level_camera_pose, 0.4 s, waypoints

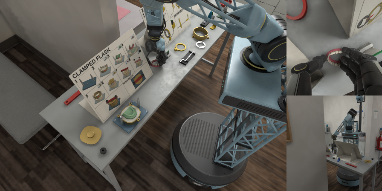R 72 899 875, 3 100 1, 96 -3 26, 43, tips 0 -35 176, 30 31 179, 0 30 178, -30 31 178. Base. Camera 924, 0 83 56, 100 0 0
R518725469503600501596497526043t500500500i500500500m500500500r500500500 B500500500

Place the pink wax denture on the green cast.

R518725469503600500596497526020t500512497i500493498m500493498r500494498 B501500500
